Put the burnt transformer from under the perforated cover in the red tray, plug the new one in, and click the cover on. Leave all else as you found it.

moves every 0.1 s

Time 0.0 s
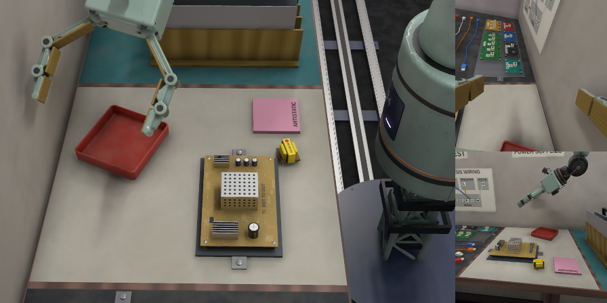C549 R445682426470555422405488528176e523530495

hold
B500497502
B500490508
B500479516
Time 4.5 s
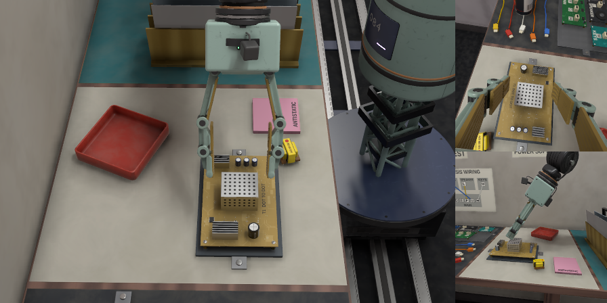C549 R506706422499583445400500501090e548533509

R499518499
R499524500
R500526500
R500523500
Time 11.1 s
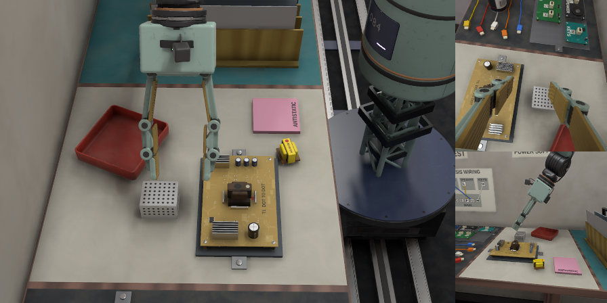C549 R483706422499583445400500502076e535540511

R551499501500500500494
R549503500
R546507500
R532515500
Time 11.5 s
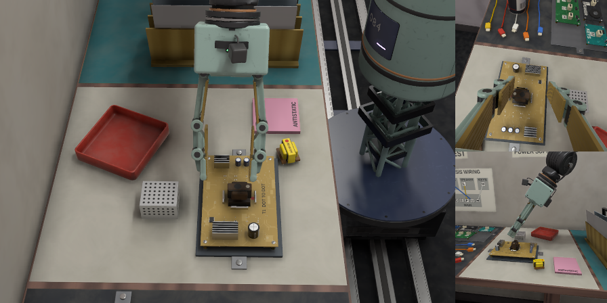C549 R501707422498583445400499503070e546534509

R519523500
R507528500501498498500
R502526500
R500519501
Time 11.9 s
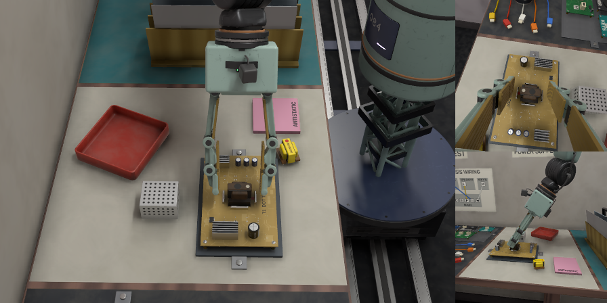C549 R506719422500584445400500501071e543540503

R500513500500500500500
R500506501
hold
hold
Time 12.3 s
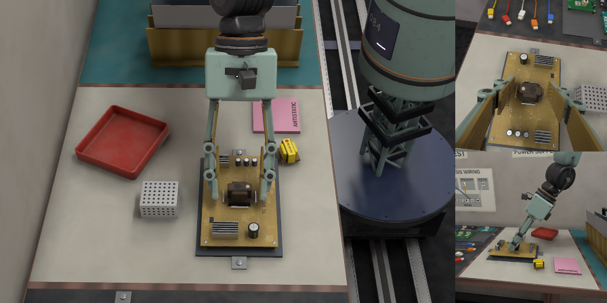C549 R505721422499584445400500501071e541542502

R500499500500500500460
R500500500
hold
hold
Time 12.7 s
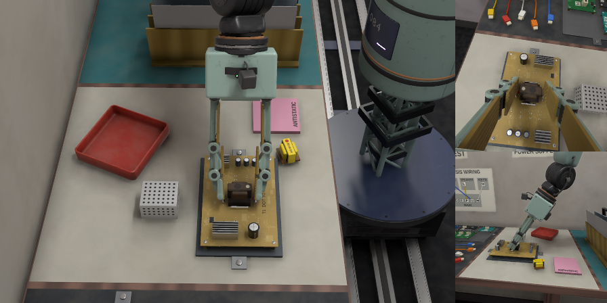C549 R506721422499584445400500501053e541542502

hold
hold
hold
hold
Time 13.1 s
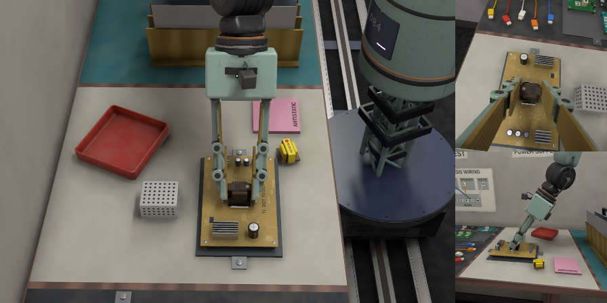C549 R506721422500584445400500501042e541542502

hold
hold
R500496500
R500491500
R500484500
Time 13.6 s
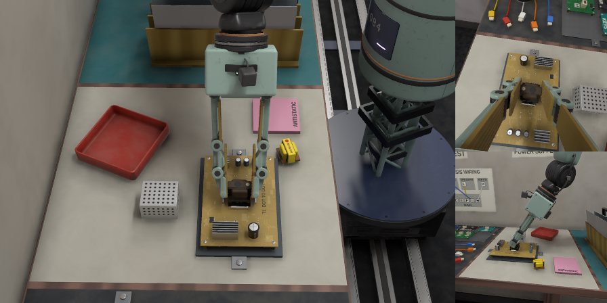C549 R506718422499584445400500501041e542541503

R499482500
R497477502
R492471505500501500500
R479477514500502499500
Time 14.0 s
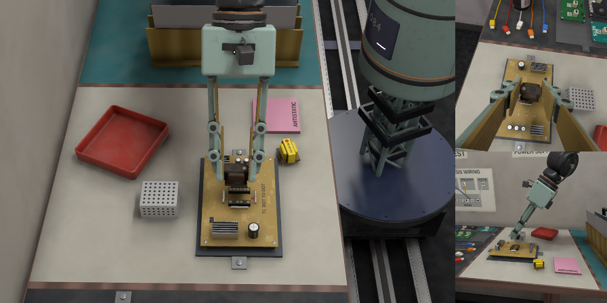C549 R503708424498584445400500503041e546535508

R466487521500503499500
R458496526499504499500
R457499527499505500500
R457500527500506500500
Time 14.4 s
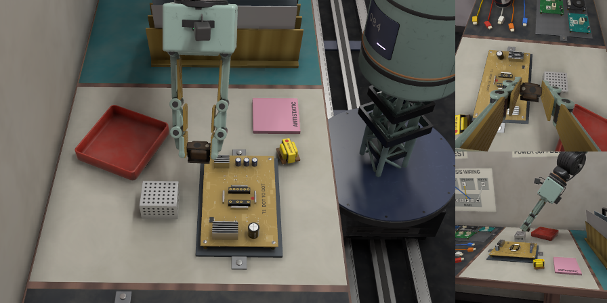C549 R485706435497583445400502508041e539534517

R457500528501505500500
R456499528501505501500
R456500527501505501500
R457500527500505502500
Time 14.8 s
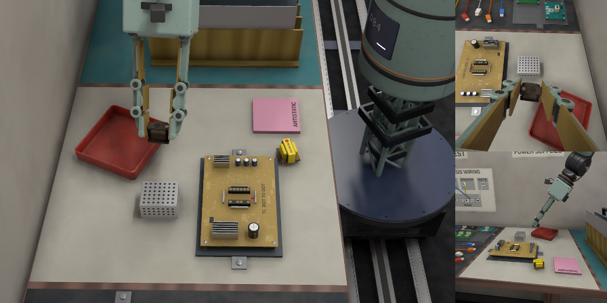C549 R467706447494584446401503515041e530537525

R457501527500505502500
R458505526500505502500
R461510524501504501500
R472518517
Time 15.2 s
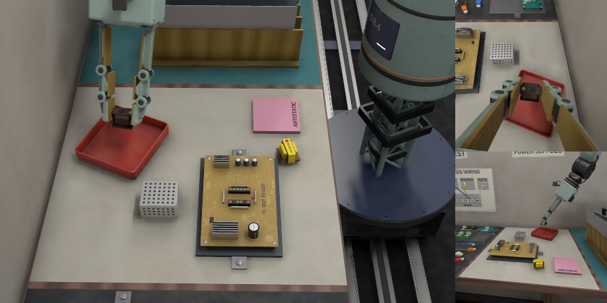C549 R451708457491584446402502519041e521541532

R484524509501502502500
R494521503
R500513501
R501506500
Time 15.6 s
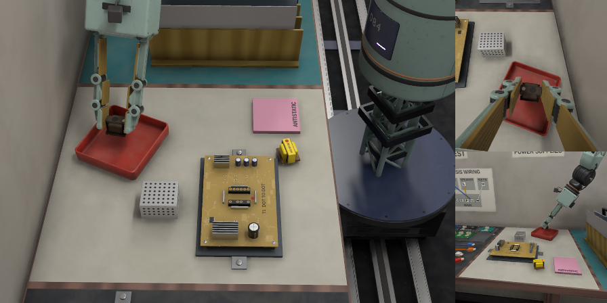C549 R447716460489584446402500521041e515547531

R501502499500500500500
hold
hold
R500504500
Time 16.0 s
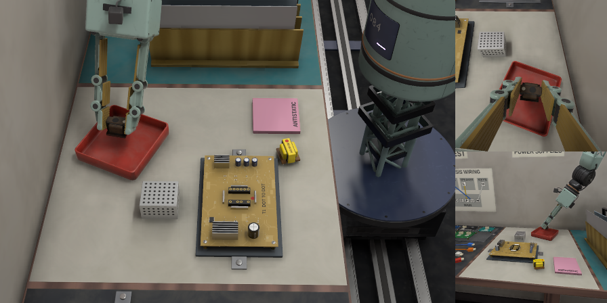C549 R447717459489584446402500521041e515547531

R500508500
R500511500
R500513500
R500515500
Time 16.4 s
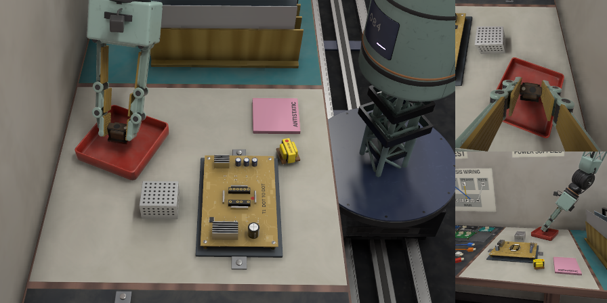C549 R447722459489584446402500521041e513550530

R500515500
R500512500
R500509500
hold
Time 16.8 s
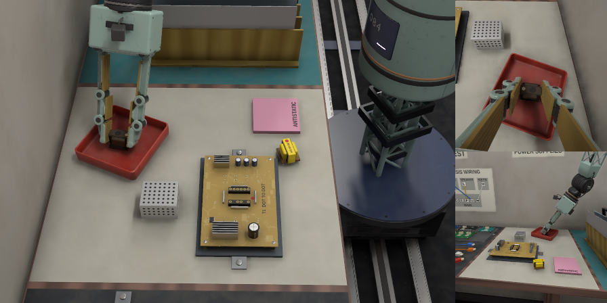C549 R447726459489584446402500521041e510553529

hold
R500502500500500500518
R500500500
hold
hold
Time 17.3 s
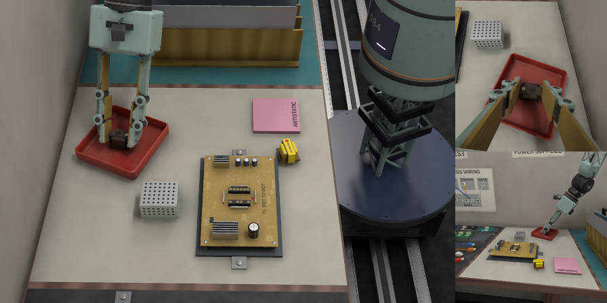C549 R447726459489584446402500521051e510553529

hold
hold
hold
hold
R500495500
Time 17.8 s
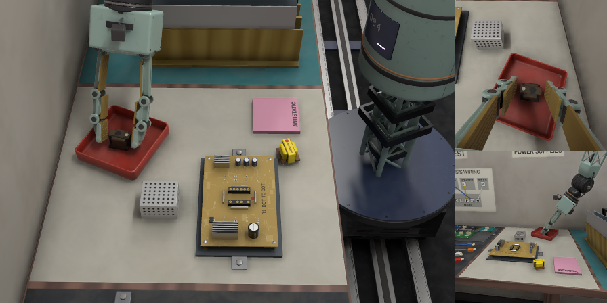C549 R447726459489584446402500521060e510553529

R500489500
R501479500
R502472500
R513467499500498500500
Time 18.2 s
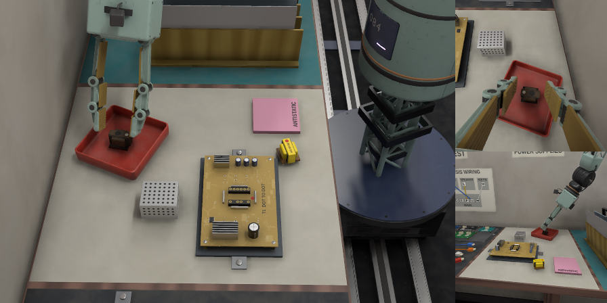C549 R448716459488583446402500521060e515548531

R526469498501496499497
R540481497501494499500
R549493496500492499495
R552501496500491499500
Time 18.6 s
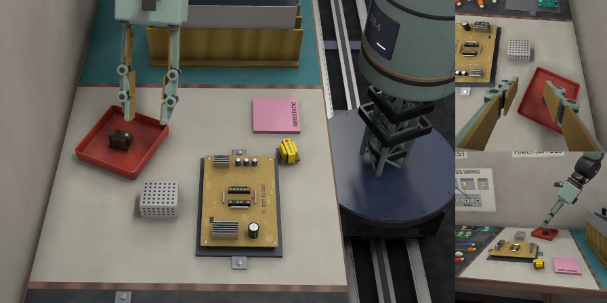C549 R465709458493584446401499513055e525538532

R553501497500491498500
R554502496500491498500
R554501496500490498496
R554501496500490498500
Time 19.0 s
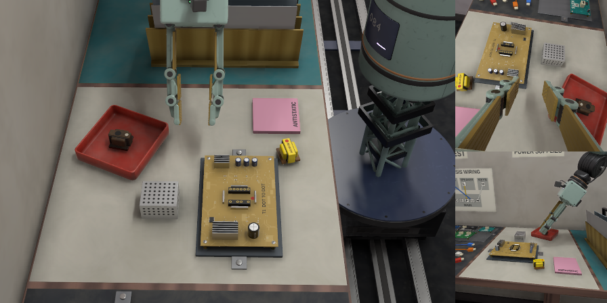C549 R488709457499584445400499500051e533533529

R553501497500490498500
R553501496500489498500
R553502496500489498497
R553502496500490498500
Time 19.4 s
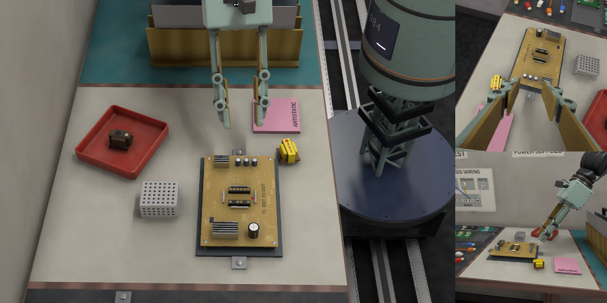C549 R510709455507584446401500486048e541529526

R552502497500490499500
R544505497500491499500
R535508498500493499500
R524508499
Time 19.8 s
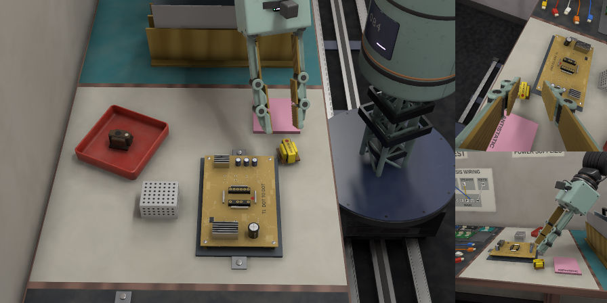C549 R527711454512584447403499476048e546528522

R515507499
R506505500
hold
R500500501500499499500
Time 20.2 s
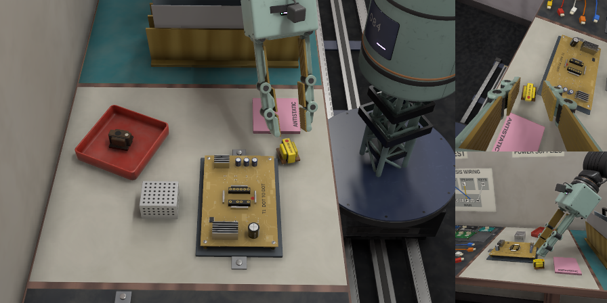C549 R529712454513584447403500476048e546529520

hold
hold
hold
hold
R500504499
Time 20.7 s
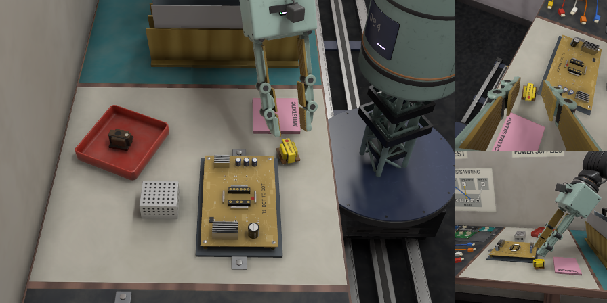C549 R529712454514584447403500475048e546529520

R500508499
R500515499500501500500
R501519500
R501522499
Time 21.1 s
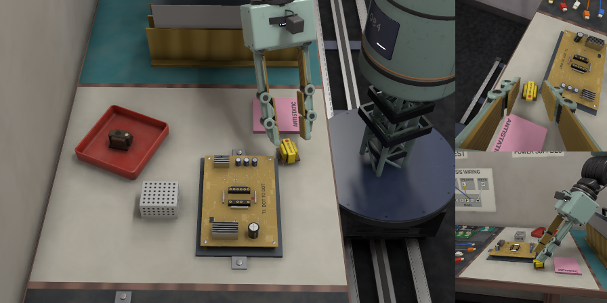C549 R530719454513584447403500476048e542533517

R500521500
R500516501
R499510500
R500504500
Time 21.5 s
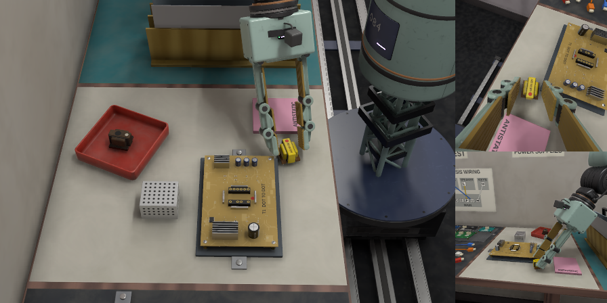C549 R530725454513584447403500476048e536539513

R500501500500501500500
hold
R500500500500500500469
R500500500
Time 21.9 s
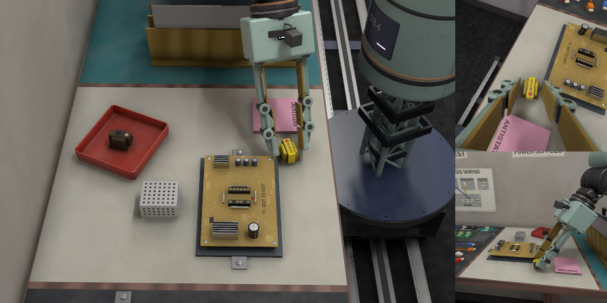C549 R530725454513584447403500476041e536539513

hold
hold
hold
hold
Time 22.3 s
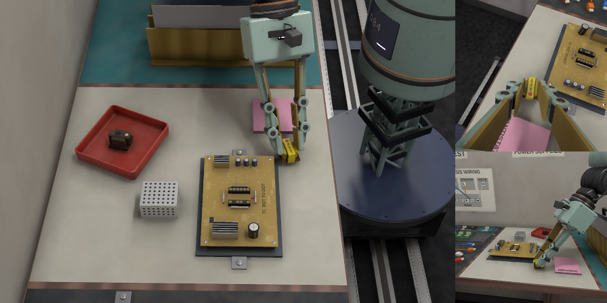C549 R530725454513584447403500476028e536539513

hold
hold
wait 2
R500495500501502500500
R500489500501504500500
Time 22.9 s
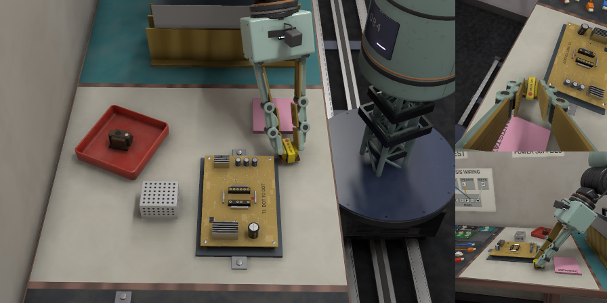C549 R530725454513584447403500477028e537538513

R500480501503507501500
R499474500504510501500
R499471497506513500500
R496475493506515500500
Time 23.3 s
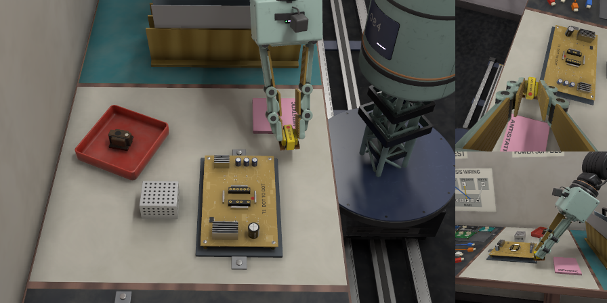C549 R529716454506586449401501489028e550528517

R493483490506516500500
R492489488506517500500
R491495487506518500500
R491496486505518500500
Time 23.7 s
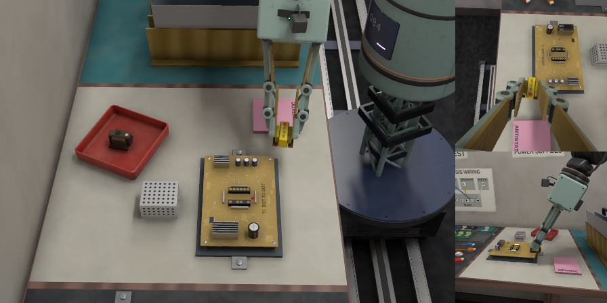C549 R526710449494591459401502517028e561523516

R491498486504518500500
R490498485503518500500
R490499485503518501500
R490498486503518502500
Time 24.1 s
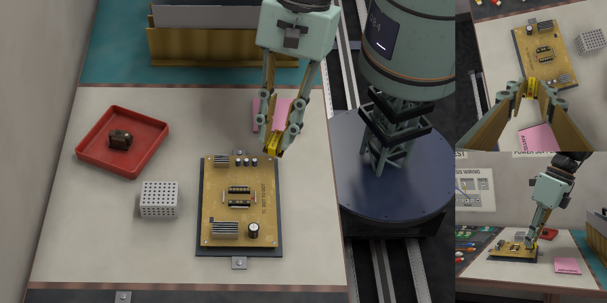C549 R522710443485593466410501543028e566524510

R490497486502518502500
R491497486502518502500
R490498486501518502500
R489497485500518503500
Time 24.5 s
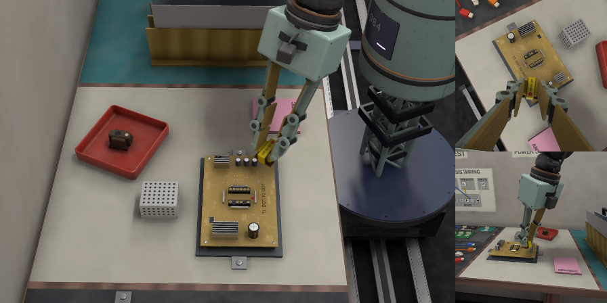C549 R518709437475594475425497566028e570526504

R491499488500518503500
R489495484499517505500
R491498487498518505500
R491498486498518504500
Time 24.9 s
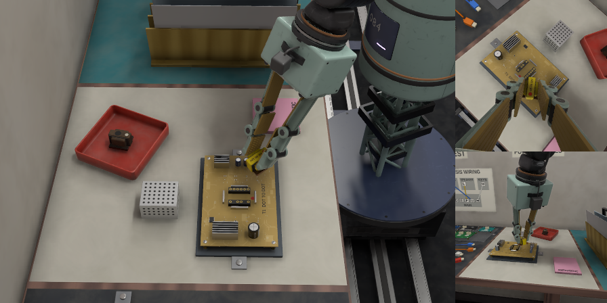C549 R515709432465592482445495583028e573528497

R492499487498518504500
R492500487498517505500
R492499488497517506500
R492499488496517506500
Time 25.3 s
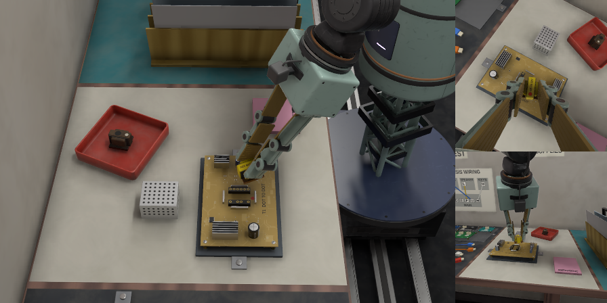C549 R511709427456589490469496595028e576532489

R493501489496516506500
R493503489496516506500
R494508492497514505500
R496510495498511505500
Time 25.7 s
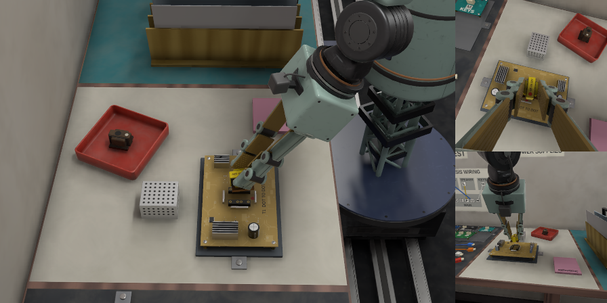C549 R508711422448585497493500600028e577538481

R499510498499508504500
R500508499500505502500
R500505500
hold
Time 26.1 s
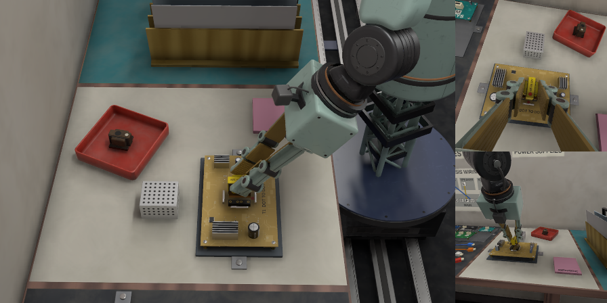C549 R508714422445584501501500600028e578542476

hold
hold
R500503500
R500507501
